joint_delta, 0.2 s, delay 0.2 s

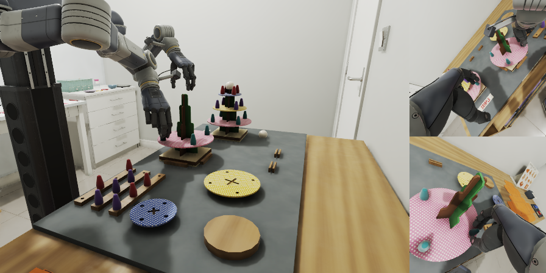R joints -10 92 -106 91 68 -103 141, 406 42 106, 0 0 -100, 77 -64 0, 23, tips 15 28 124, 24 66 125, 7 66 125, -10 41 65, -22 40 59. L joints 102 70 -65 130 87 -85 3, 334 309 219, 0 0 -100, -94 33 0, 81, tips 15 1 124, 23 -95 125, 6 -95 125, -10 -41 66, -22 -39 59. Torso joints 562. Base. Camera 822 -595 326, -38 88 -30, 92 39 0

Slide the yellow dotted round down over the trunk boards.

R527581503490592518486501t500500500i500500500m500499500r500500500l500500500 L496505505499504498504500t500501500i500500501m499500500r500500500l500500500 T498 B500500500
